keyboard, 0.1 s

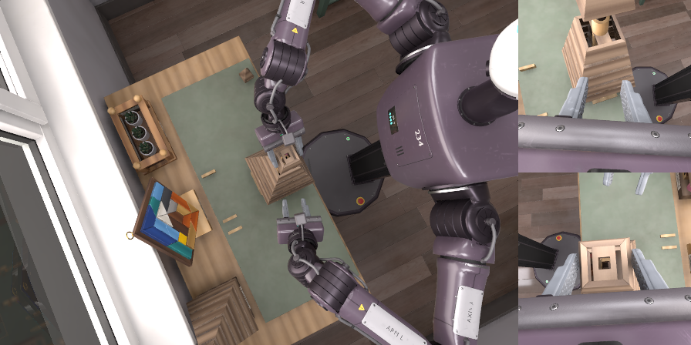R 74 774 134, 25 82 -51, -90 0 -44, 64. L 95 806 6, -4 74 67, 100 -1 6, 40. Base. Camera 1191, 0 99 12, 100 0 0

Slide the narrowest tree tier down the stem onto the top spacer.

R> d1 f11 x4
